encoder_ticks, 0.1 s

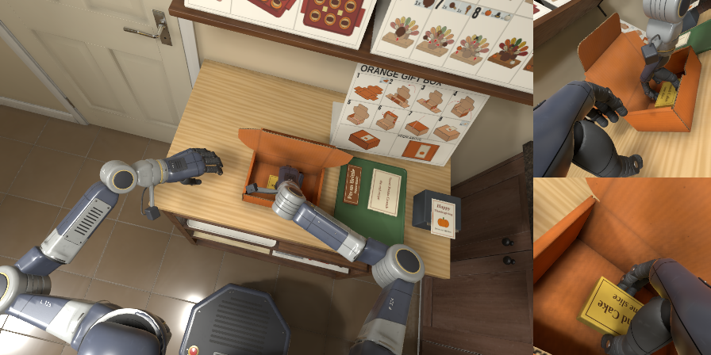R joints 14 69 -90 82 33 -74 73, 559 5 929, 1 0 -100, 100 2 1, 55, tips 15 11 124, 24 81 125, 7 81 125, -10 43 56, -22 42 51. L joints 81 73 -86 102 116 -48 -49, 485 217 1062, 25 -34 -90, -53 73 -43, 53, tips 15 -13 125, 21 -81 125, 4 -81 125, -13 -81 122, -28 -84 109. Torso joints 632. Base. Camera 207 63 1876, 36 -1 -93, 23 -97 9
2209,2831,1026,2978,2423,1205,2880,55,15,11,124,24,81,125,7,81,125,-10,43,56,-22,42,51,2964,2876,1064,3203,3368,1503,1485,53,15,-13,125,21,-81,125,4,-81,125,-13,-81,122,-28,-84,109,632,0,0,2048

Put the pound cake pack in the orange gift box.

2210,2831,1026,2979,2423,1205,2880,40,16,21,124,24,76,125,6,76,125,-11,43,56,-21,41,52,2964,2875,1064,3203,3368,1503,1485,53,16,-14,125,21,-81,125,4,-80,124,-13,-82,122,-27,-83,109,632,0,0,2048
